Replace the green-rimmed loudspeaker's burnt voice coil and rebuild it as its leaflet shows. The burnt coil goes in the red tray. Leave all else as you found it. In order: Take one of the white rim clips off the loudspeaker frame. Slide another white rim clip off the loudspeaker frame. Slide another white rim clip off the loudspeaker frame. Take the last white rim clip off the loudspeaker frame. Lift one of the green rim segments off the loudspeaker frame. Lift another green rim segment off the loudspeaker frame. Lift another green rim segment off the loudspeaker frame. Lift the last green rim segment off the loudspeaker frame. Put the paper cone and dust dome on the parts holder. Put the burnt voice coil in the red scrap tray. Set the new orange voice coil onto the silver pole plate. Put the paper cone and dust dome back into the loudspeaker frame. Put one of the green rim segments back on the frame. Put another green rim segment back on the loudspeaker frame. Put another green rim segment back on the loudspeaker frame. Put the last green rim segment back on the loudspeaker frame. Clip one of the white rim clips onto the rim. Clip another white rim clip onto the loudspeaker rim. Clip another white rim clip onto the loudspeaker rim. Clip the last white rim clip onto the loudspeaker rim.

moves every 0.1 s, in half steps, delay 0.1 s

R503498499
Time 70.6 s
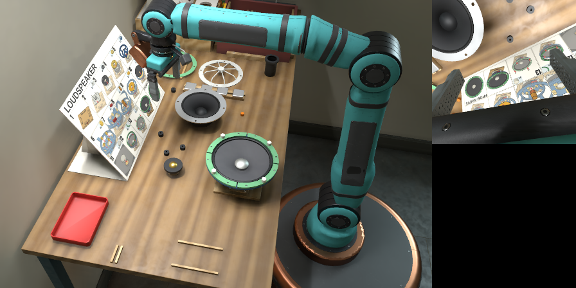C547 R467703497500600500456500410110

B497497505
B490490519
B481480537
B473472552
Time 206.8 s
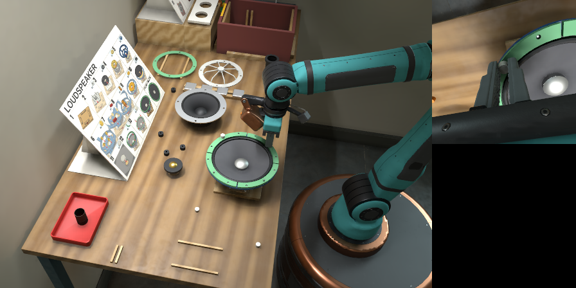C547 R545730467500600500481500402012

R501514498
hold
R502508501
R502498501
R502494501
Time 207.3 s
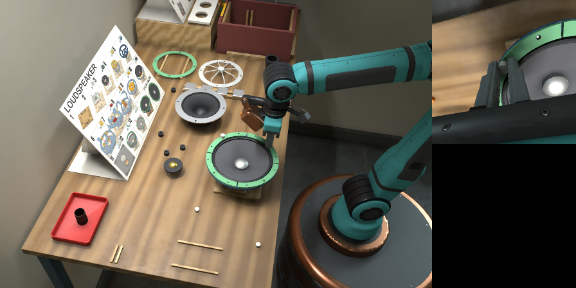C547 R545730467500600500481500402012

hold
hold
R503494499
hold
hold
R502498501
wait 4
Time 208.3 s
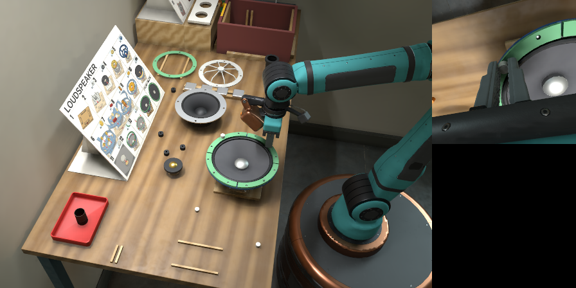C547 R545730467500600500481500402012

hold
hold
hold
R502498501500500500516
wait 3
R503496499
R501484498
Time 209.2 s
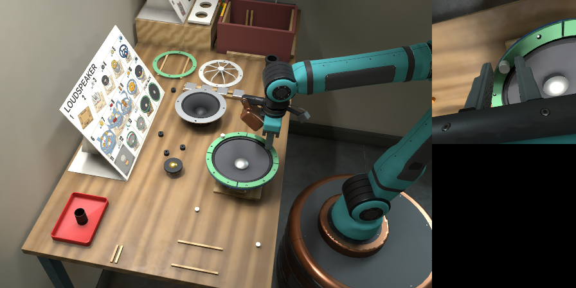C547 R545730467500600500481500402028

R500470491
R497466469
R494470437
R488480406
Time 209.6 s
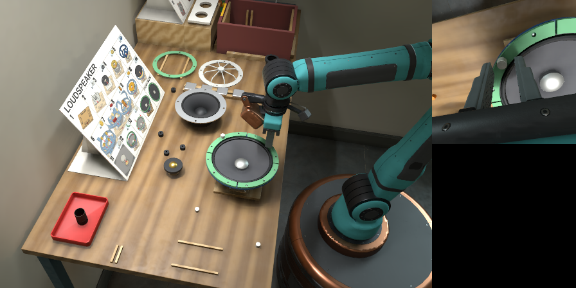C547 R544726464500600500481500402028

R482490383
R482496371
R481500364
R481502364
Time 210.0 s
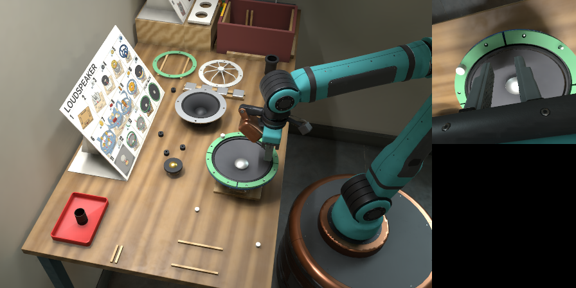C547 R541724445500600501481501402028

R481510364
R483522369
R483540374
R485560382
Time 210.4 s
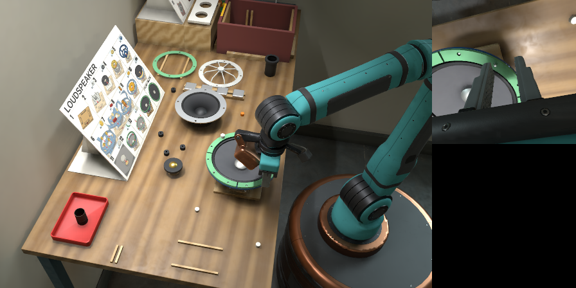C547 R538726423500600501481501402028

R484574388
R486582394
R487584404
R490576423
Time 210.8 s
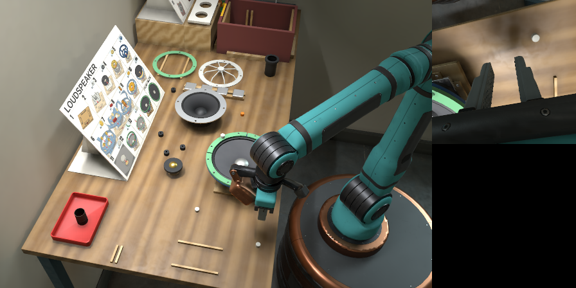C547 R535738404500600501481501402028

R495562447
R498538471
hold
hold
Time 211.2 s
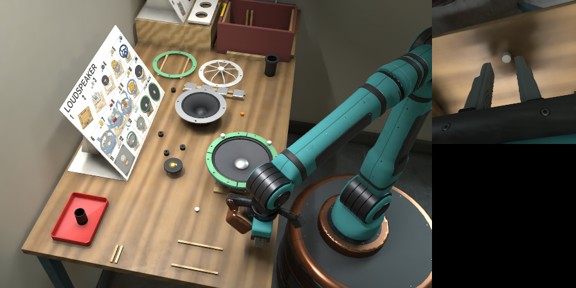C547 R534748395500600500481501402028

hold
R502502501
R502516501
R502530501
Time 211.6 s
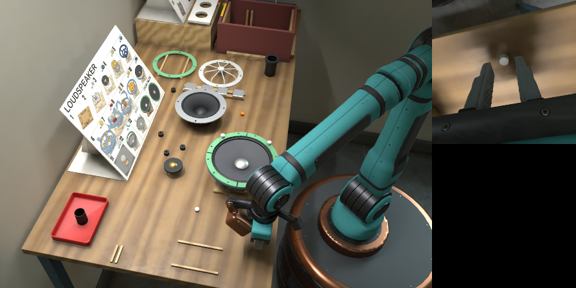C547 R534749395500600500481500402028

R502532501
R502524501
hold
hold
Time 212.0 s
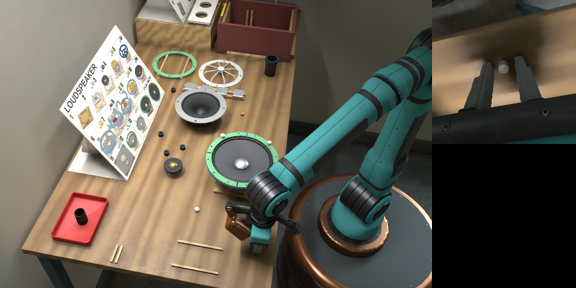C547 R534754395500600500481500402028

hold
R502498501500498500472
hold
hold
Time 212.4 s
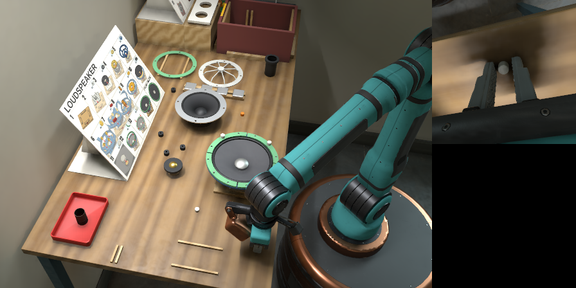C547 R534754395500600500482500402012

hold
R504496502
R504488502
R502478505
R503456520
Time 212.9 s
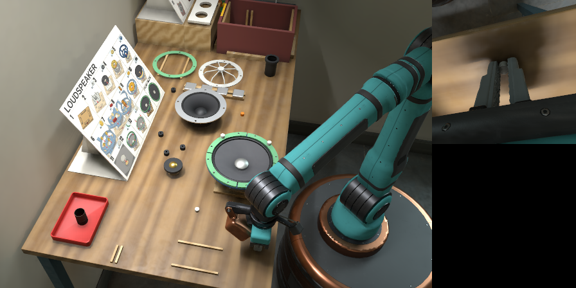C547 R534753395500600500482500402012

R506434540
R510416565
R513410585
R515408597
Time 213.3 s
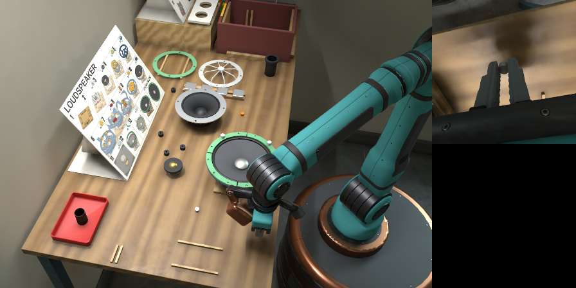C547 R535741404500600499482500402012

R515410604
R516418612
R517434614502500501500
R514460599
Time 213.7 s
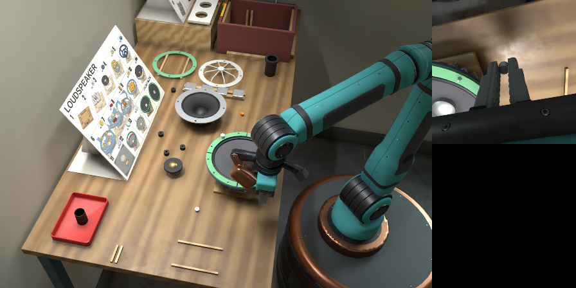C547 R537728422500600499482499402012

R512486577
R507500545
R504504523
hold
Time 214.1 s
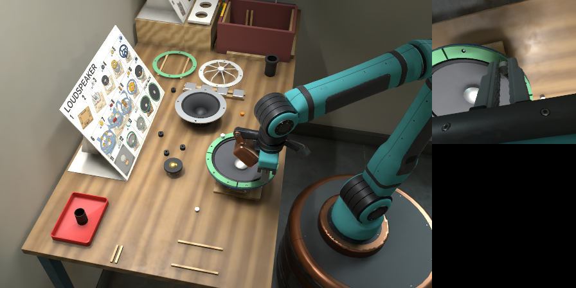C547 R538726432500600500482500402012

hold
hold
R502506501
R502514501
R502518501
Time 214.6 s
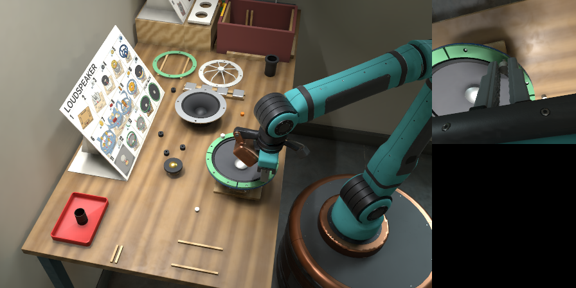C547 R538727432500600500482500402012

R503516499
R504514500
R503516499
R502512501
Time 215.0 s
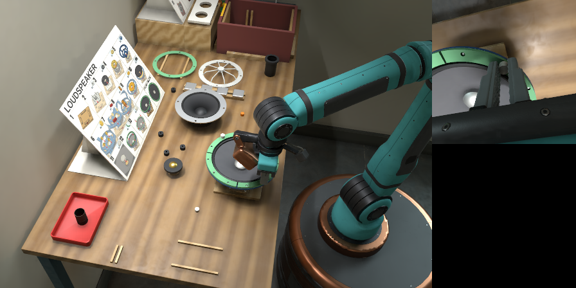C547 R538730432500600500482500402012

R502512501
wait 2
R502502501
R502494501
hold
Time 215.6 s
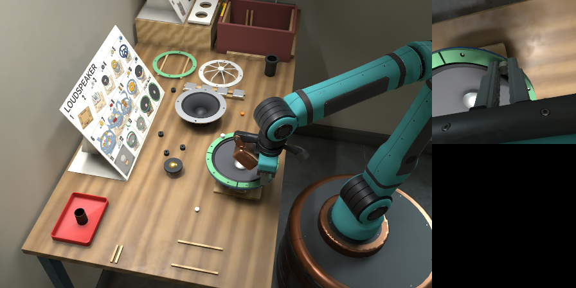C547 R538730432500600500482500402012

R502492501
hold
hold
R502498501
hold
hold
hold
R502498501
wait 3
R502498501500500500516
hold
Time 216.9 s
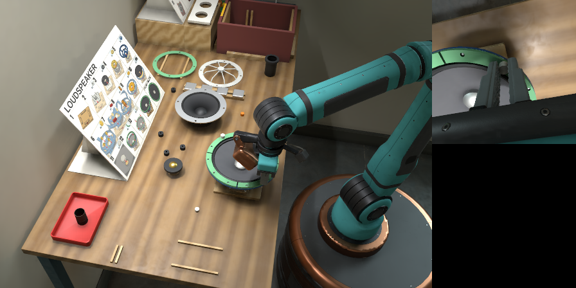C547 R538730432500600500482500402012

hold
hold
R503494499
R503482499
R498468499
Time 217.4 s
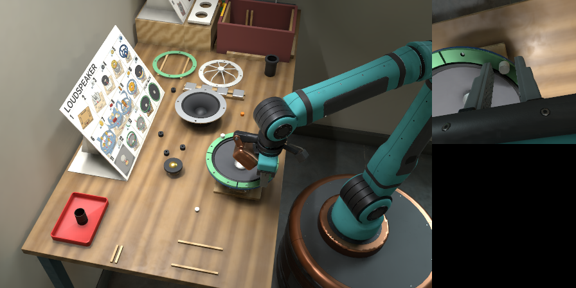C547 R538730432500600500482500402028

R480458496500498500500
R456456492500494500500
R423468487500488500500
R399482481500484500500
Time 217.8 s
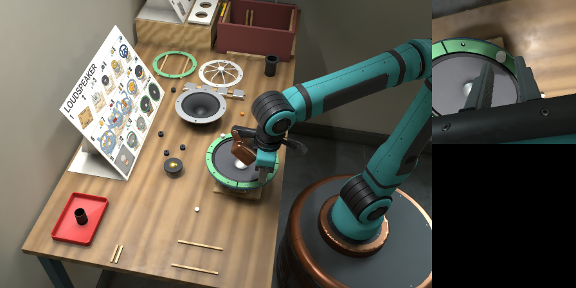C547 R534723431500600500484500401028

R385494477500480500500
R380502477500480500500
R384514479500480500500
R388532479499482502500
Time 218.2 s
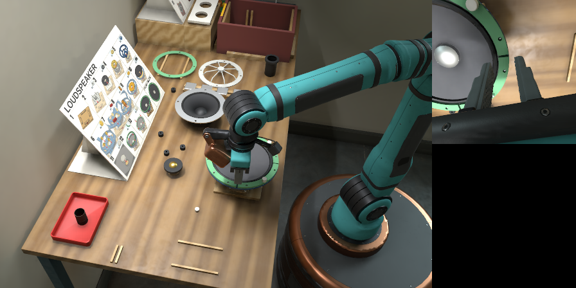C547 R515722427501600500495500400028

R402558483499484502500
R419580485501486503500
R438596488501490503500
R450600491499492502500
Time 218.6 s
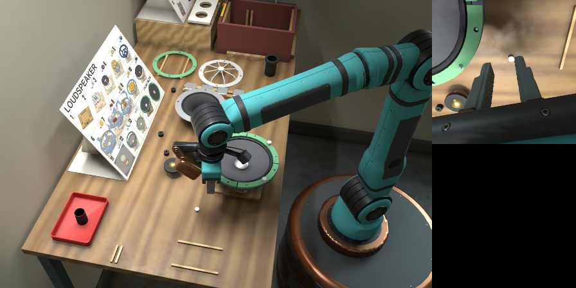C547 R498733424500600500504500400028

R466588495499494502500
R479570497
R491540500
hold
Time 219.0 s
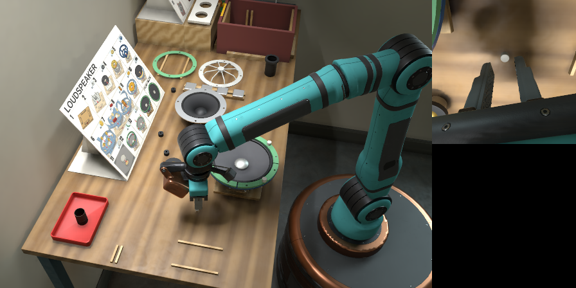C547 R492747423500600500507500400028

hold
hold
R502500501
R502514501
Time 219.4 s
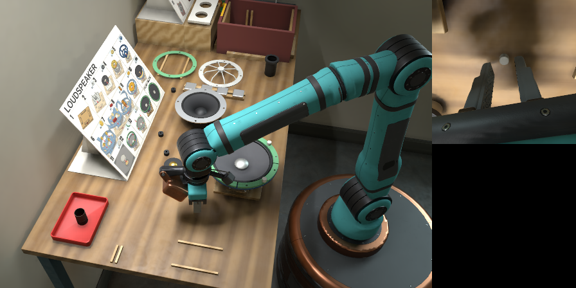C547 R492749423500600500507500400028

R502530501
R502532501
R502522501
R502510501
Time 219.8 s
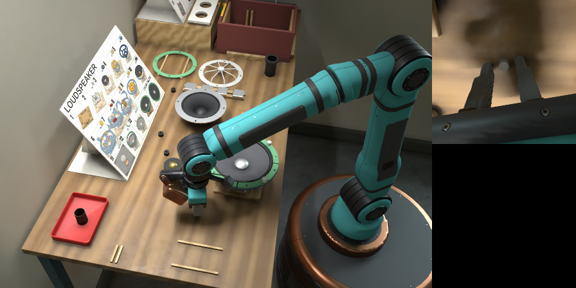C547 R492754423500600500507500400028

hold
hold
R502498501500500500472
hold
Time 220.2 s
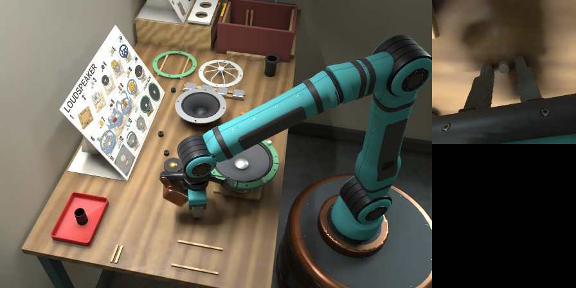C547 R492754423500600500507500400026

hold
hold
R502496501
R502490501
R504478502
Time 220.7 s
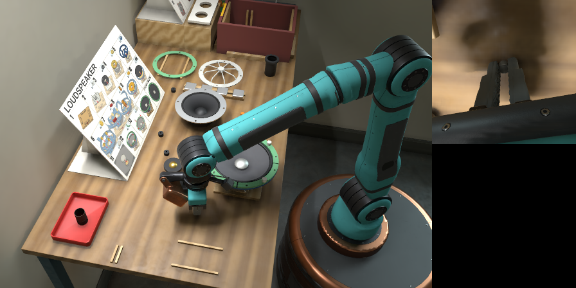C547 R492754423500600500507500400012

R505456503
R508432507
R514410517
R519398527
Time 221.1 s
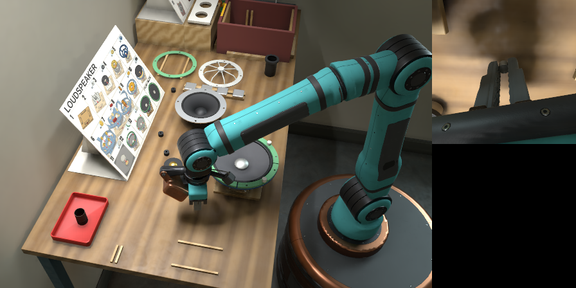C547 R492745424500600500507500400012

R526394535
R531396542
R542412555
R549434564
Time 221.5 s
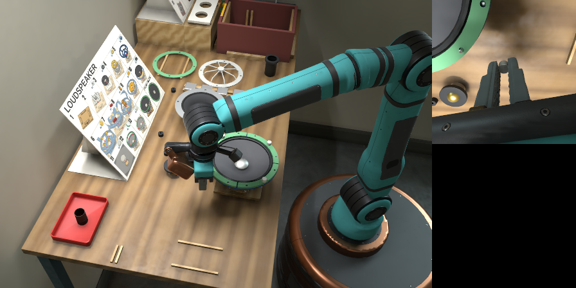C547 R497728430499600500507500400012

R546470557
R533500543
R519514524
hold
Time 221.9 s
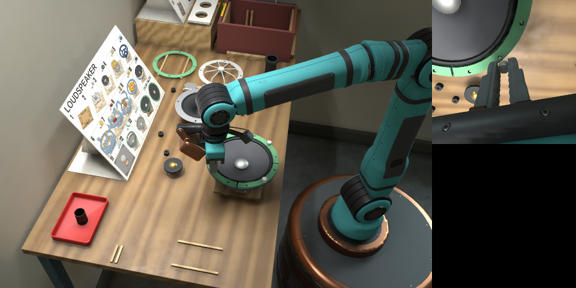C547 R503726438500600500507500400012

hold
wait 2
R501506498
R501514498
R501518498
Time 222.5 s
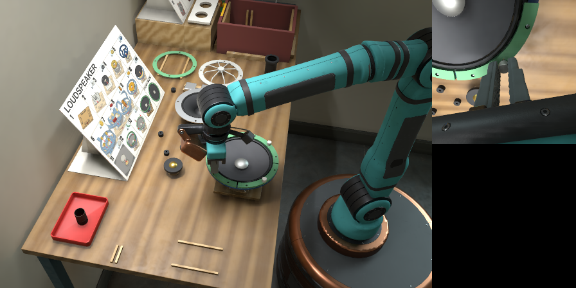C547 R503727439500600500507500400012

R502516501
R502514501
R502512501
R502512501
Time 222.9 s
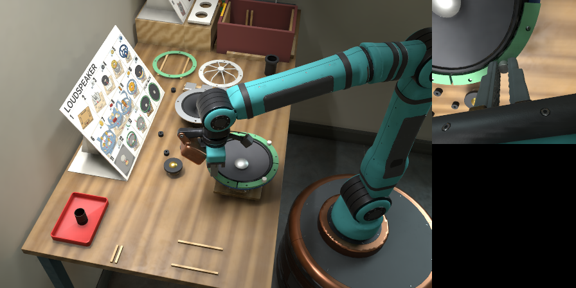C547 R503730438500600500507500400012

R502514501
hold
R502510501
R502502501
R502496501
R502494501
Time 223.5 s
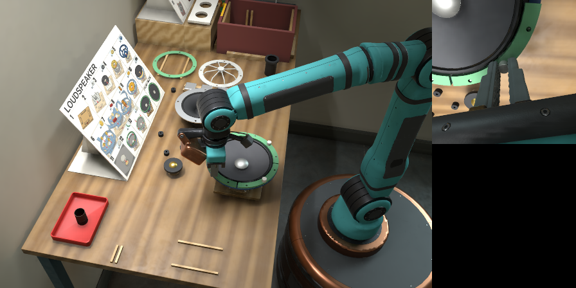C547 R503730439500600500507500400012

hold
hold
R502498501
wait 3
R502498501500500500516
hold
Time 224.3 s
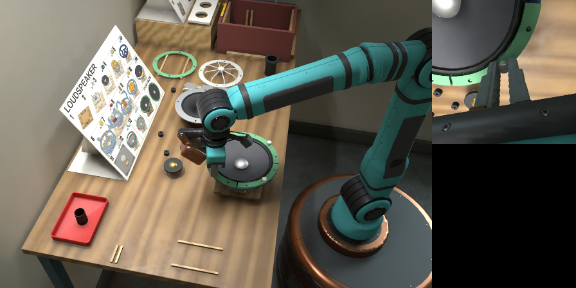C547 R503730439500600500507500400025

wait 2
R504496502
R502486501
R502472501
R508446502
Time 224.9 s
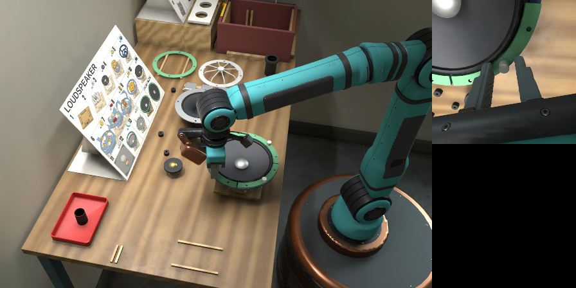C547 R503729439500600500507500400028

R516420504500500500540
R536400509500500500540
R557394513500500500540
R563404514500500500540
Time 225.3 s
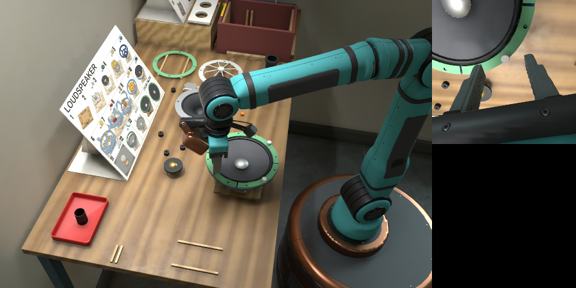C547 R506716439500600500507500400072

R559422514500500500529
R538450510
R522474505
hold
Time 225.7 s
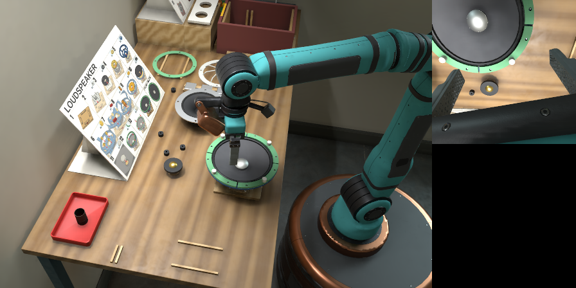C547 R515704441500600500507500400110

hold
hold
hold
hold
